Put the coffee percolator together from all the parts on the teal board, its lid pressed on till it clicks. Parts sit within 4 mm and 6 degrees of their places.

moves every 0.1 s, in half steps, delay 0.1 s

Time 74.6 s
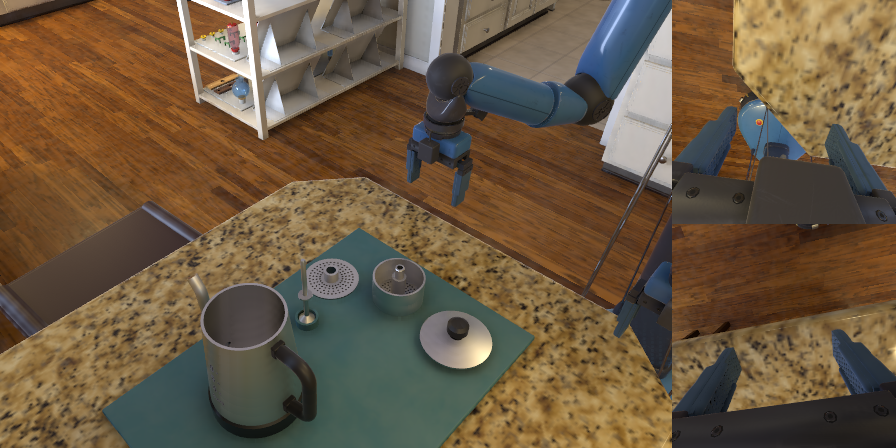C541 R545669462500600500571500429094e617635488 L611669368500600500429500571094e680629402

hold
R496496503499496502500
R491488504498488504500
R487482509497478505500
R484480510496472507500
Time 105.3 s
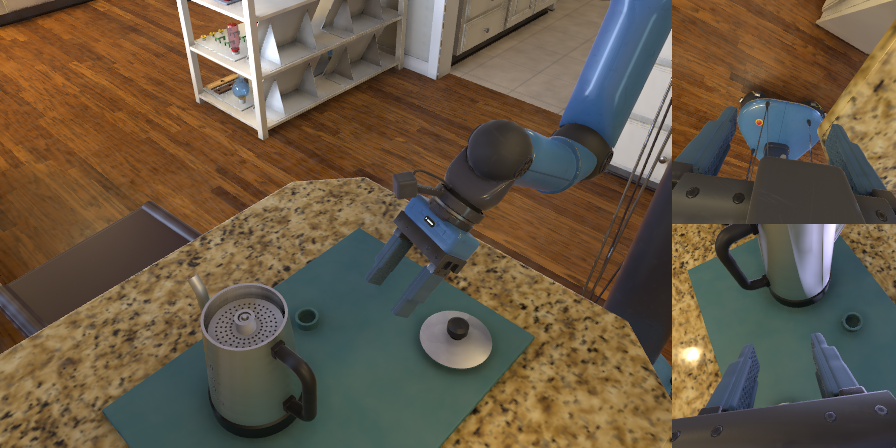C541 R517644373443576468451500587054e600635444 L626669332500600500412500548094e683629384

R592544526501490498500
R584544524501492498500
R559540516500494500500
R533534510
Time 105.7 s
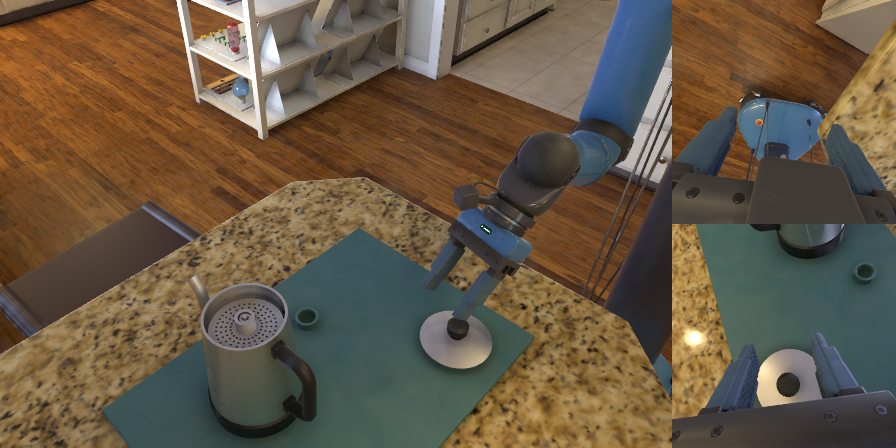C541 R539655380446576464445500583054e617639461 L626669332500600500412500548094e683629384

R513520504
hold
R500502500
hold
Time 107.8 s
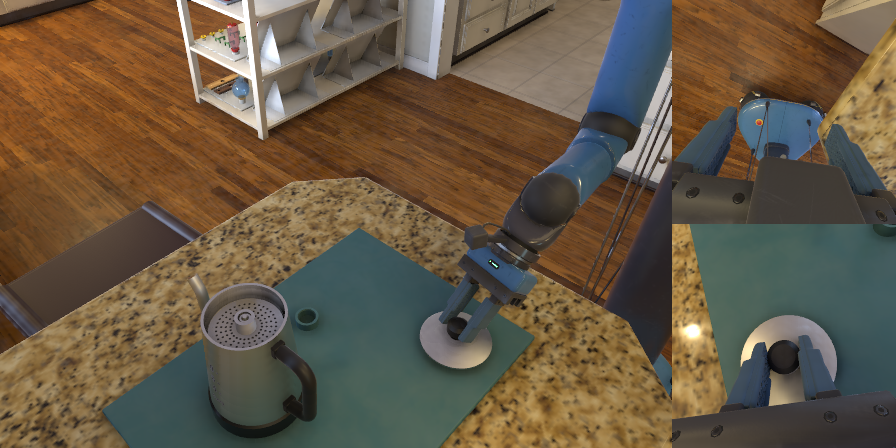C541 R542672381447577464443500582031e620639465 L626669332500600500412500548094e684629384

hold
R496478500
R488454496500502500500
R465438489500504500500
R444432483500506500500
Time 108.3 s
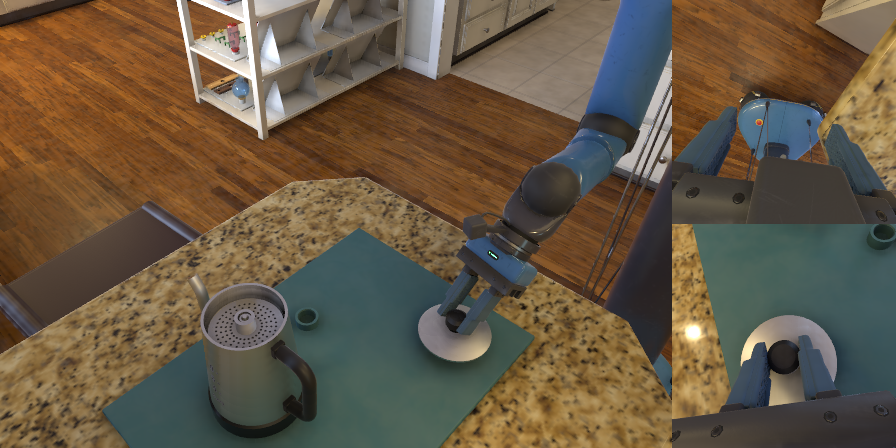C541 R538663380447577464444500583031e617639461 L626669332500600500412500548094e684629384

R434428480500508500500
R429428480500508500500
R429428480500508500500
R431430481502510501500
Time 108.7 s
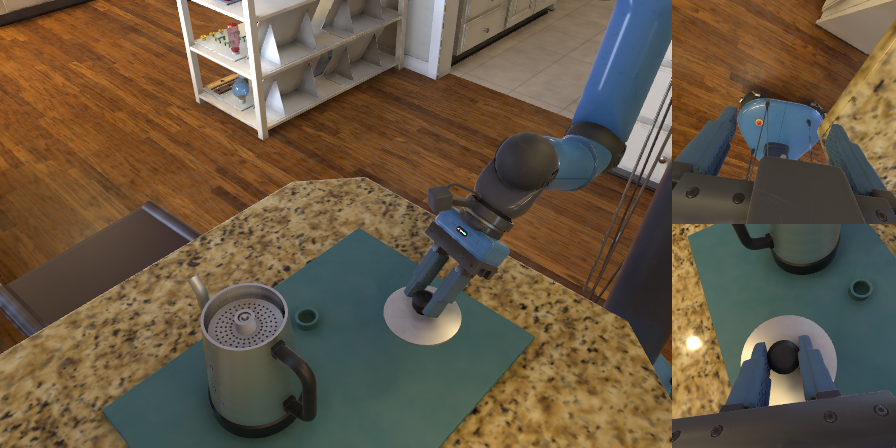C541 R523648375445577468449500586031e605636448 L626669332500600500412500548094e684629384

R431428481501510503500
R432428479499510502500
R432428479500512500500
R428428479500512500500
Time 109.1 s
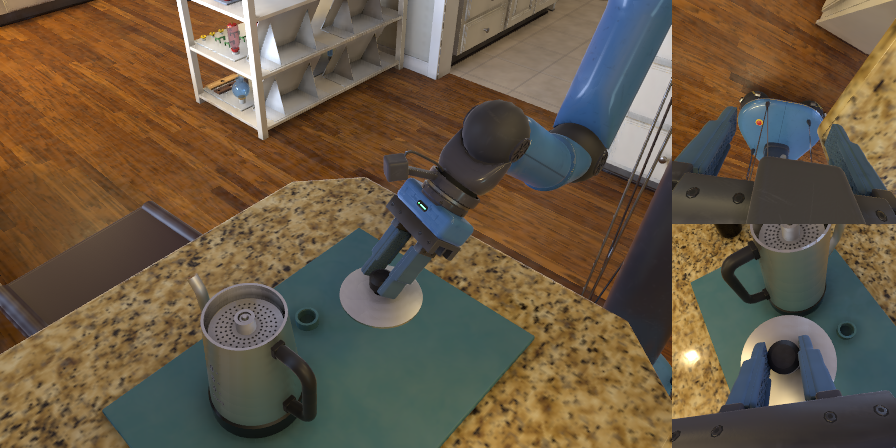C541 R508632371442577473457500590031e590629435 L626669332500600500412500548094e684629384

R424438477500510500500
R418452477500508500500
R411474476499508502500
R408494474499508502500
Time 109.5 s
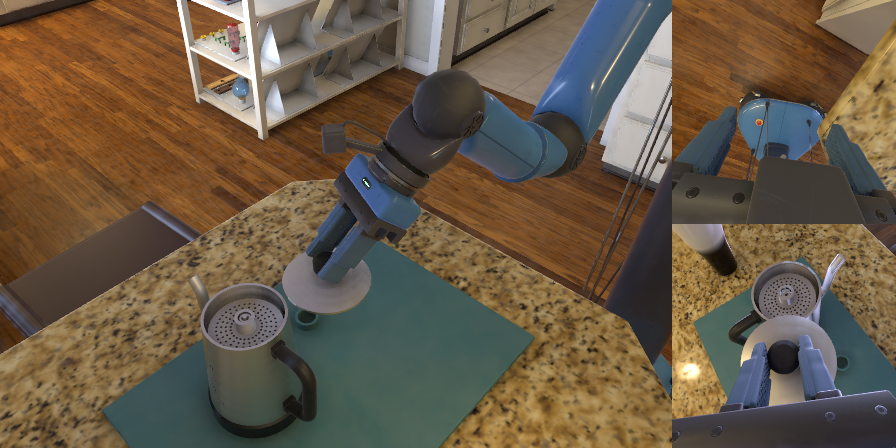C541 R492622366441577476463500593031e579620427 L626669332500600500412500548094e684629384

R408504474499508502500
R418506477499506502500
R439510483499504502500
R463512488
